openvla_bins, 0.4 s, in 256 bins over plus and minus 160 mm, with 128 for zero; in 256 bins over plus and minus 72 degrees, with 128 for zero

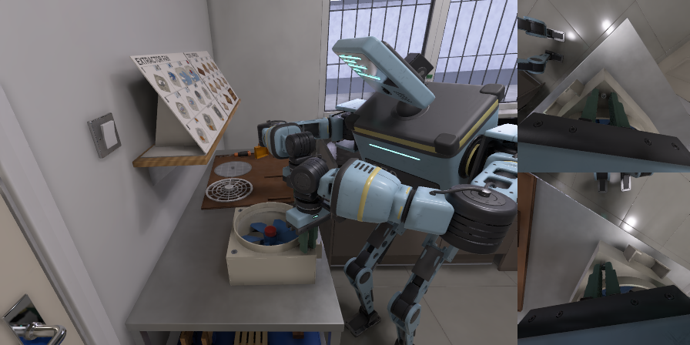R 137 103 876, 6 90 43, 64 29 -71, 8. L 132 195 700, 6 90 43, -84 28 -47, 20. Base. Camera 606, -6 -90 -43

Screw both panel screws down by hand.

128 129 128 128 128 128 0 128 128 128 128 128 128 0 128 128 128
